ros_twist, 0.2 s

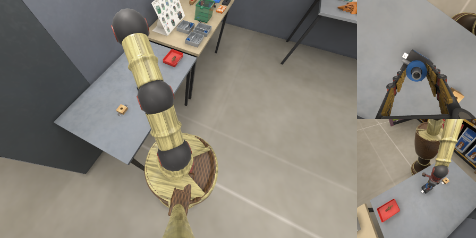R 421 -546 112, 0 -1 -100, -34 94 -1, 57. Camera -9 122 935, 10 -45 -89, -97 -23 0

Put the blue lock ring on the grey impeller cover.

twist: {linear: {x: 0.000, y: 0.000, z: 0.000}, angular: {x: 0.02, y: 0.00, z: -2.11}}
gripper: {position: 0.048}
